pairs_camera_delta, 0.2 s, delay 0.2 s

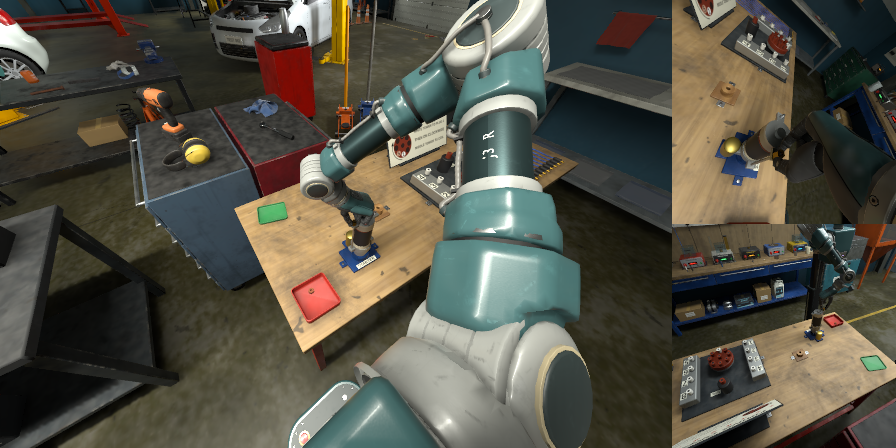R 55 -7 643, 0 64 77, 95 -23 20, 2, tips 15 34 124, 16 57 126, 7 45 62, -10 43 56, -22 41 51. Base. Head -38 50. Camera 1550, 0 -64 -77

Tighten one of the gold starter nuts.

position x=+0 y=+0 z=+0 rotation rx=-0.3 ry=-18.4 rz=-21.9 grip=+3 thumb thumb_x=+0 thumb_y=-3 thumb_z=+0 index index_x=+0 index_y=+3 index_z=+0 middle middle_x=+0 middle_y=+0 middle_z=+0 ring ring_x=+0 ring_y=+0 ring_z=+0 little little_x=+0 little_y=+0 little_z=+0 | base forward=+0 left=+0 turn_left=+0.0 | head pan=+0.1 tilt=+0.0
